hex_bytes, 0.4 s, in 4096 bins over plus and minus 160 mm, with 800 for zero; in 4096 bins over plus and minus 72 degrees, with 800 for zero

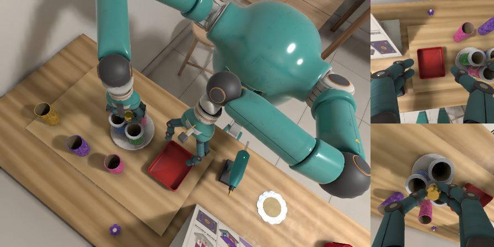R -103 665 289, 0 100 -1, 100 0 -6, 21, tips 0 -19 145, 12 19 146, -12 19 146. L 59 608 172, -29 91 -30, -72 0 70, 73, tips 0 46 145, 12 -44 147, -12 -44 147. Base. Camera 812, 11 92 37, 99 -12 0

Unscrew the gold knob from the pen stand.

7F08027FE7FF80024CF3180080A7FC8008077FF8007FC7FE8008008008008008006A6800800800800800800800800800800800800
